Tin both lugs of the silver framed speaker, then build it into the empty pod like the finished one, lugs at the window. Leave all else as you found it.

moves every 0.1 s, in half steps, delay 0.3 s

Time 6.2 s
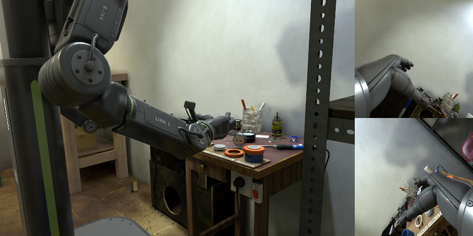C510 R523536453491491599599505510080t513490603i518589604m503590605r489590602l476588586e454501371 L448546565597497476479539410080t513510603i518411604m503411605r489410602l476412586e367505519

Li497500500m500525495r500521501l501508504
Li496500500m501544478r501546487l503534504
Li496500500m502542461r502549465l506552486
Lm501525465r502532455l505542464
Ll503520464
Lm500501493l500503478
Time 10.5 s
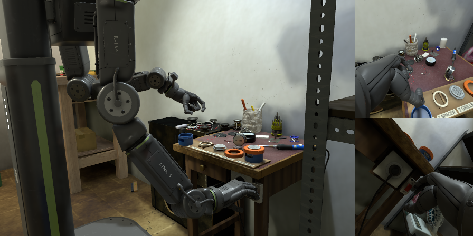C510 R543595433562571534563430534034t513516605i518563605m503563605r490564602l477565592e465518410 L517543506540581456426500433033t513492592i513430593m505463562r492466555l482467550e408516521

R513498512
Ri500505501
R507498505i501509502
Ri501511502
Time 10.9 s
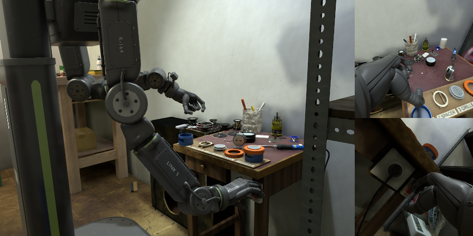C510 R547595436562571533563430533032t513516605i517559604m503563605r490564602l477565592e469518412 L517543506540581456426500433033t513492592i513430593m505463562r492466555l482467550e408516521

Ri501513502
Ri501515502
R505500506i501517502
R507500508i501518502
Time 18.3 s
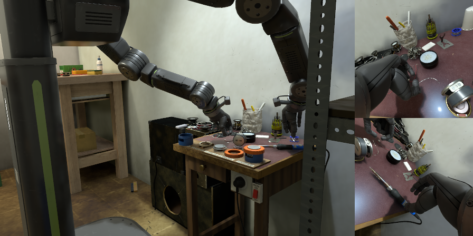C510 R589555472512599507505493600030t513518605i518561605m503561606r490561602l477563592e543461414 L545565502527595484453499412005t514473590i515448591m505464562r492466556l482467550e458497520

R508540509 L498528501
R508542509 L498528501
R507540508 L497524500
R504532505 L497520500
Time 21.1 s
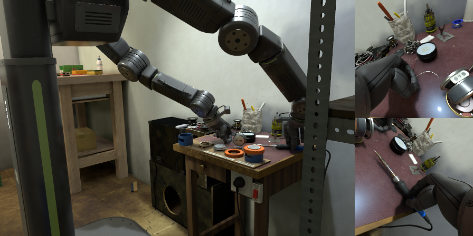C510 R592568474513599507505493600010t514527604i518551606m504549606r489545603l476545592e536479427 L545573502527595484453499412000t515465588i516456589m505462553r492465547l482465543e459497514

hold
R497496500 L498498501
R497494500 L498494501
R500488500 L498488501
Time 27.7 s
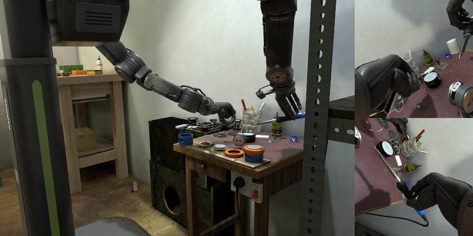C510 R589541473548587496513498599010t512527605i518550606m504549606r489544602l476545592e544451403 L548552502553583517438551440000t515466591i516458592m505463555r492465549l482466544e454499523

R441478485490536477500 L493494474533520479500e486516478
R453482488491530481500 L493494480525516483500e491510484
R469488492495520488500 L495496488515510490500t500497498i500504498e496504490
R485494498498510494500 Li500503498e499502496
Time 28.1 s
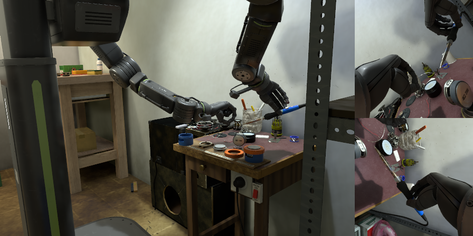C510 R577537469558578478536499593010t512527605i518550606m504549606r490544602l476545592e542454398 L548549497567569527440571464000t515466591i516458592m505463556r492465550l482466545e450503519

hold
Lm500500501r500500501
Rt500519493r500499500
hold
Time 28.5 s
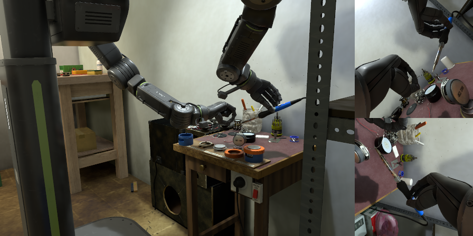C510 R572535468560574470546499589010t512527605i518550606m504549606r490544602l476545592e542456400 L548549495572563528443578474000t515467590i516458592m505463556r492465550l482466545e448505517

hold
hold
R500500500
hold
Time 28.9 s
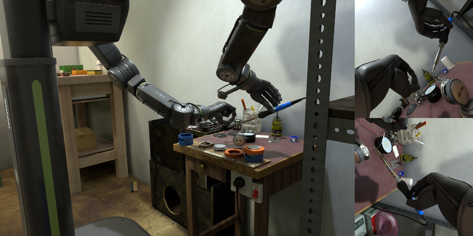C510 R573535468561573469546499589010t512527605i518550606m504550606r490544602l476545592e542456401 L548549495572563528443578474000t515467590i516458592m505463556r492465550l482466545e448505517

hold
hold
R497506497 L498502501
R499516496 L500504500
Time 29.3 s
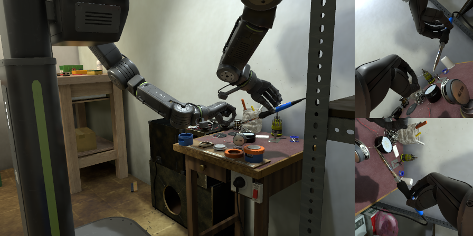C510 R573535468561573469546499589010t512527605i518550606m504550606r490544602l476545592e542456401 L548549495572563528443578474000t515467590i516458592m505463556r492465550l482466545e448505517

R498528494 L500506500
R498530494 L500508500
R498526494 L501508502
R499518498 L500508500
R498510501 L500506500
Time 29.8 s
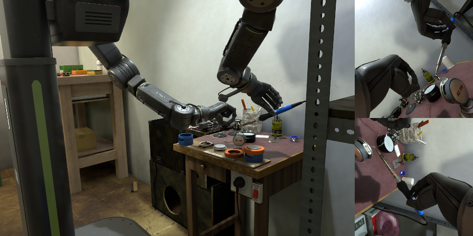C510 R573538467561573469546499589010t512527605i518550606m504550606r490544602l476545592e542458401 L548549495572563528443578474000t515467590i516458592m505463556r492465550l482466545e449505517

R500506503
L498502501
R498500501
R498500501 L497500500
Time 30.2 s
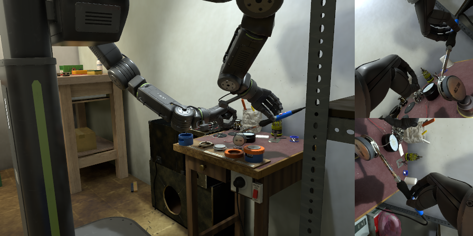C510 R573542467561573469546499589010t512527605i518550606m504550606r490544602l476545592e541460402 L548551495572563528443578474000t515467590i516458592m505463556r492465550l482466545e449505515

hold
hold
hold
hold
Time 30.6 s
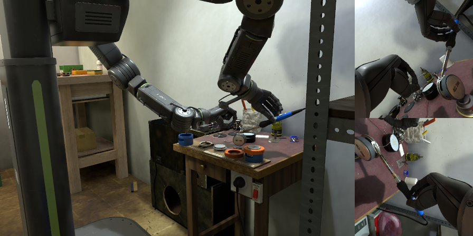C510 R573543467561573469546499589010t512527605i518550606m504550606r490545602l476545592e541461402 L548552495572563528443578474000t515467590i516458592m505463556r492465550l482466545e449505515

hold
hold
hold
hold
hold
Rt501518493i499489496m500492496r500498499
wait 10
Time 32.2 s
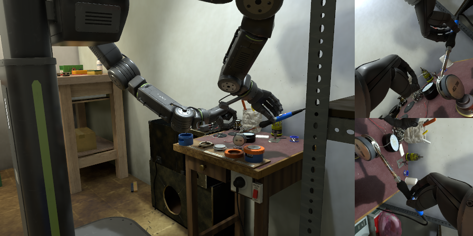C510 R573543467561573469546499589010t512526605i518550605m503549606r489544602l476545592e541461402 L548552495572563528443578474000t515467590i516458592m505463556r492465550l482466545e449505515

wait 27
R498496501
L498500501
hold
R498498501
Rr500499500 Lt500497499
hold
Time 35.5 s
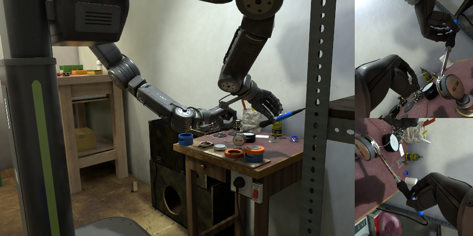C510 R573543467561573469546499589010t512526605i518550605m503549606r489544602l476545592e542461402 L548552495572563528443578474000t515467590i516458591m505463556r492465550l482466545e449505515

hold
hold
hold
hold
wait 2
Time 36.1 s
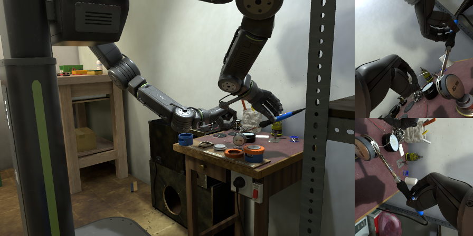C510 R573543467561573469546499589010t512526605i518550605m503549606r489544602l476545592e542461402 L549552495572563528443578474000t515466591i516458592m505463556r492465550l482466545e449505515

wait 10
R497494500 L498496501
R496492498 L500492500
R499490496 L500490500
R502490493 L502490499
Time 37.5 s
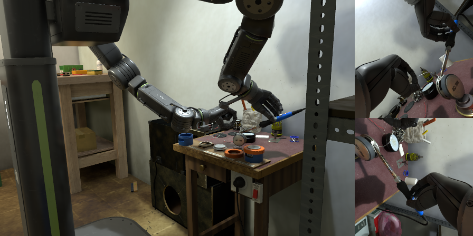C510 R573543467561573469546499589010t512526605i518550605m503549606r489544602l476545592e541461402 L549552495572563528443578474000t515466591i516458592m505463556r492465550l482466545e449505515

R506494492 L505494496
R508496493 L508496493
R506500495 L508500493
R504502499 L506502498
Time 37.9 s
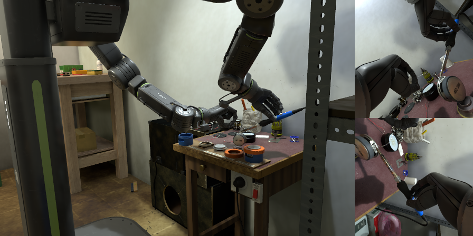C510 R574542466561573469546499589010t513526604i518550605m503549606r489544602l476545592e541460401 L549551495572563528443578474000t515466591i516458592m505463556r492465550l482466545e449505515

R501504502 L502504499
R501502504 L500504500
R500502503
hold
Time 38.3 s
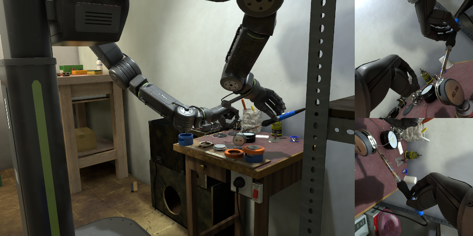C510 R575542465561573469546499589010t513526604i518550605m503549606r489544602l476545592e541460401 L550551494572563528443578474000t515466591i516458592m505463556r492465550l482466545e451504513

R498500501
hold
hold
hold
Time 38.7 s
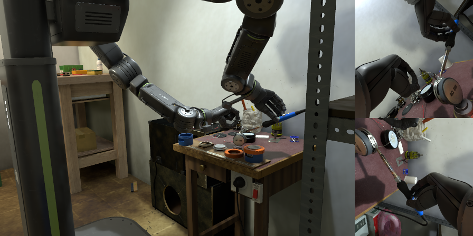C510 R575543466561573469546499589010t513526604i518550605m503549606r489544602l476545592e541460401 L551552494572563528443578474000t515466591i516458592m505463556r492465550l482466545e451504512

hold
hold
hold
hold
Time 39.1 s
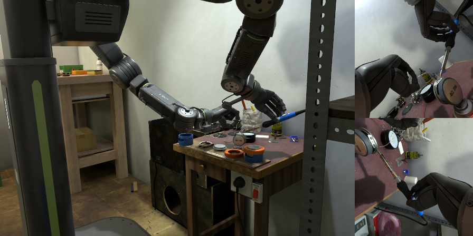C510 R575543466561573469546499589010t513526604i518550605m503549606r489544602l476545592e541460401 L551552494572563528443578474000t515466591i516458592m505463556r492465550l482466545e451504512

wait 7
Rt500518494i499489496m500492496r501498500
hold
hold
Rr500500499
hold
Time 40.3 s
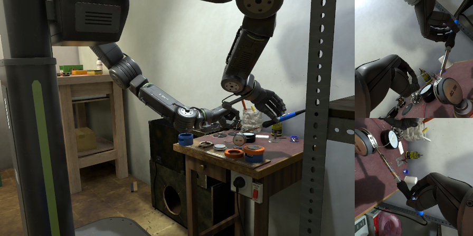C510 R575543466561573469546499589010t513526605i518550605m503549606r489544602l476545592e541460401 L551552494572563528443578474000t515466591i516458592m505463556r492465550l482466545e451504512

hold
Rm501494497r500498499
hold
R497498497 L498496501
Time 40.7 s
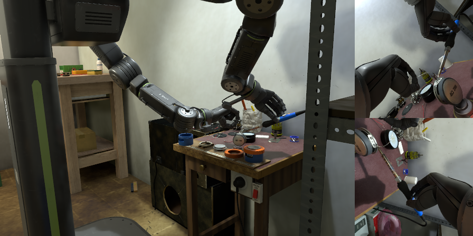C510 R575543466561573469546499589010t512526605i517550605m502548605r490543602l476545592e541460401 L551552494572563528443578474000t515466591i516458592m505463556r492465550l482466545e451504512

L498492501
R498498494
R496498495 L497492500
R497500497
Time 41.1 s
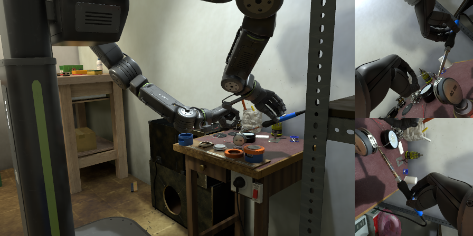C510 R575543466561573469546499589010t512526605i517550605m503548605r490543602l476545592e541460401 L551552494572563528443578474000t515466591i516458592m505463556r492465550l482466545e451504512

R497502500
R498502501 L497500500
R500502503 L498504501
R500502503
